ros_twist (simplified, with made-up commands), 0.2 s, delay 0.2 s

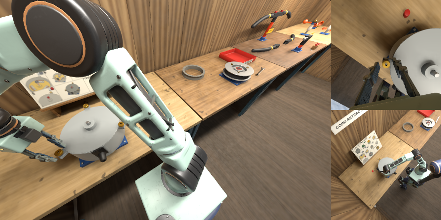R 357 397 1005, 0 1 -100, 82 -57 0, 45. Base. Camera -14 95 1460, 54 -34 -77, -52 -85 0

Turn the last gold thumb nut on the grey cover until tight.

twist: {linear: {x: 0.000, y: 0.000, z: 0.000}, angular: {x: -0.02, y: 0.00, z: 1.59}}
gripper: {position: 0.017}
cmd_vel: {linear: {x: 0.000, y: 0.000}, angular: {z: 0.00}}
